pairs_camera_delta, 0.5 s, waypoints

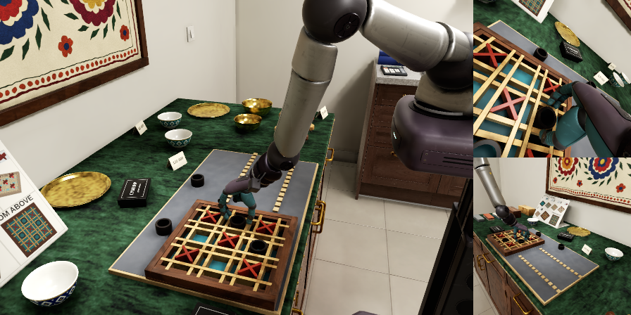R 3 159 961, 1 89 45, -89 -20 41, 49, tips 15 14 124, 24 77 125, 7 78 125, -10 42 57, -22 41 52. Base. Camera 643, -1 -89 -46

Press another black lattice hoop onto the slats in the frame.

position x=+0 y=-11 z=-5 grip=+2 thumb thumb_x=+0 thumb_y=+0 thumb_z=+0 index index_x=-1 index_y=+2 index_z=+0 middle middle_x=+0 middle_y=+2 middle_z=+0 ring ring_x=+0 ring_y=-3 ring_z=+7 little little_x=+1 little_y=-2 little_z=+7 | base forward=+0 left=+0 turn_left=+0.0
